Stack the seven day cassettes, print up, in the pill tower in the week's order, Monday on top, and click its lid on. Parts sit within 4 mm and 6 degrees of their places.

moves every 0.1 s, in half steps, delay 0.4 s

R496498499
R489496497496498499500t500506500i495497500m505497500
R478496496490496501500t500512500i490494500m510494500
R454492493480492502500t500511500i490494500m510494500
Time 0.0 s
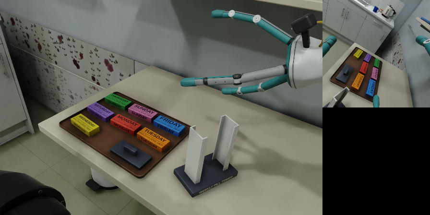C535 R528554366423530556558498581175t500404700i583548700m417548700e572603272

R430490487468486503500t500511500i491495500m509495500
R406490486454482505500t500511500i490495500m510495500
R389490484443480504500t500511500i491495500m509495500
R382492489435482506500t500511500i491495500m509495500
R383494490429486506500t500511500i491494500m509494500
R387498498427490507500t500511500i491494500m509494500
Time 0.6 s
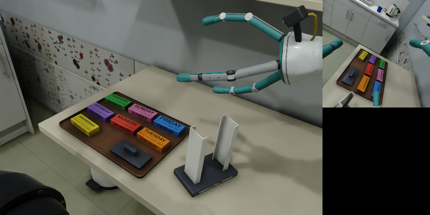C535 R522553364420534550555506583150t500419700i571541700m429541700e573600275

R393502504427496507500t500511500i490494500m510494500
R399504511427500507500t500511500i490495500m510495500
R404508515427506507500t500511500i490495500m510495500
R411510522427510507500t500501500i498499500m502499500
R416514527428512504500t500510499i487492499m513492499e484484553
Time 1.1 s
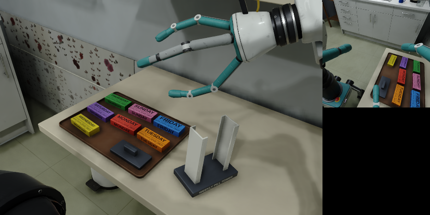C535 R500553361414546523544545578113t500438700i555531700m445531700e573591292

R422516531428516504500t500503500i498498500m502498500
R425518534430520502500t500507499i492495499m508496499
R428520540429524500500t500498500i502502500m498502500
R433522542431526499500m498501500
R439524547430528497500
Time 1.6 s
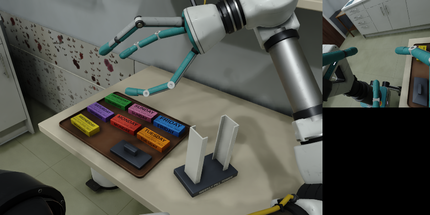C535 R481555363412547501543579544083t500452700i542524700m458524700e570586307

R444526550432530497500
R447528553436534494500i501500500
R452532558437536491500
R457534558438540489500
R460536562438542489500e491472519
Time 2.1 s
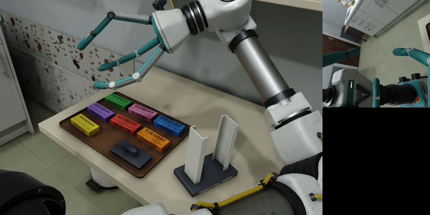C535 R468560371411545492545589495079t500454699i539523699m460523699e566583316

R465538564440544488500
R469542565442544486500
R475544566446546485500
R482548568447550482500
R486550567451552481500
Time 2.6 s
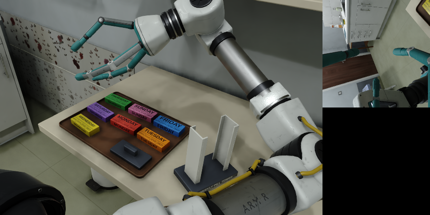C535 R459566382411546494542574447079t500454699i540523699m460523699e564579322

R492554567452554479500
R499558567455554476500
R505558567459556472500
R513562565462556469500
R520564563468558468500
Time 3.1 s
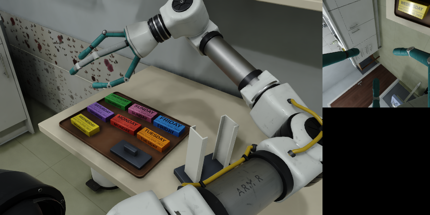C535 R455576397416553502524542413079t500454699i540523699m460523699e561572326

R528566561473558464500
R535568556476558459500e473426514
R547568553481558456500e467420516
R556570548487556450500e461414516
R565570544493552446500
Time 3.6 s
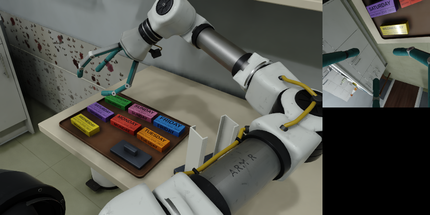C535 R458590411430570514493513401079t500454699i540523699m460523699e558561330

R572572539498548442500
R574568533502544443500
R572562527507536446500
R562548519507528454500
R548536513506518465500
